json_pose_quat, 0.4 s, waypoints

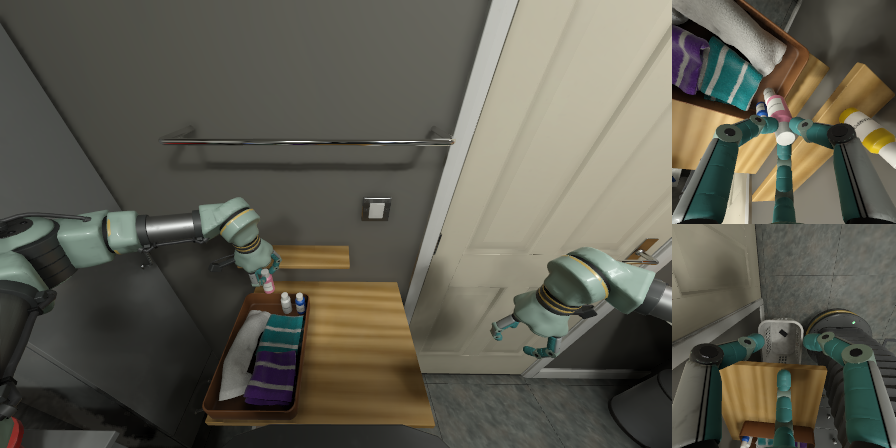R 397 -424 182, 9 0 -100, -86 51 -8, 51, tips 0 -34 147, 29 17 146, -29 17 147. L 558 205 221, 26 0 -96, 49 86 14, 18, tips 0 16 146, 13 -8 145, -17 -9 146. Base. Head 0 35. Camera 114 -1 708, 82 0 -58, 0 -100 0
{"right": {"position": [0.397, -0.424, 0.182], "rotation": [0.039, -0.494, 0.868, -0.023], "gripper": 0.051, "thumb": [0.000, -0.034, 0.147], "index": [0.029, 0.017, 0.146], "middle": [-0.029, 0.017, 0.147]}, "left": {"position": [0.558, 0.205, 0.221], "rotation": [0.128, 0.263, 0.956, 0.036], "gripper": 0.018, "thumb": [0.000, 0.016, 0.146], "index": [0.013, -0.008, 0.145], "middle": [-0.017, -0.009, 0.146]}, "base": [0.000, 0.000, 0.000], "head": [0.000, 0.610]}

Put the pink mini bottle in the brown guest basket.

{"right": {"rotation": [0.037, -0.495, 0.868, -0.024], "gripper": 0.052, "middle": [-0.029, 0.017, 0.146]}, "left": {"position": [0.568, 0.225, 0.151], "rotation": [0.099, 0.263, 0.959, 0.028], "gripper": 0.003, "thumb": [0.000, 0.011, 0.144], "index": [0.010, -0.007, 0.143], "middle": [-0.011, -0.004, 0.143]}, "head": [-0.002, 0.610]}
